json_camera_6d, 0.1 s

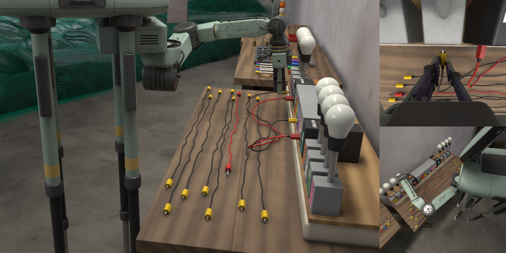R 352 -147 1716, 9 93 35, -15 36 -92, 14. Base. Camera 588, 2 -93 -37
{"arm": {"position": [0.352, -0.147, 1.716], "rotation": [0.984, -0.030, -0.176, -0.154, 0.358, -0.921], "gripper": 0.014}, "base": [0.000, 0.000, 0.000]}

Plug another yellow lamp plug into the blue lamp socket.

{"arm": {"position": [0.361, -0.147, 1.714], "rotation": [0.984, -0.032, -0.177, -0.154, 0.360, -0.920], "gripper": 0.000}, "base": [0.000, 0.000, 0.000]}
